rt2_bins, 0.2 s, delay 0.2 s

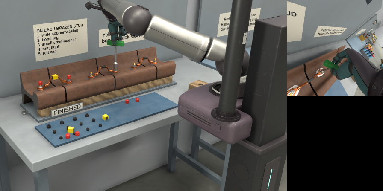R 684 58 1041, 0 -1 -100, 51 -86 1, 14, tips 15 33 123, 23 62 125, 7 62 125, -10 43 56, -22 42 51. Base. Camera -711 1003 1539, 71 -57 -41, -61 -79 4

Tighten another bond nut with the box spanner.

0 129 128 131 128 129 168 255 128 126 129 128 128 128 128 128 128 128 128 128 128 128 128 128 128 128
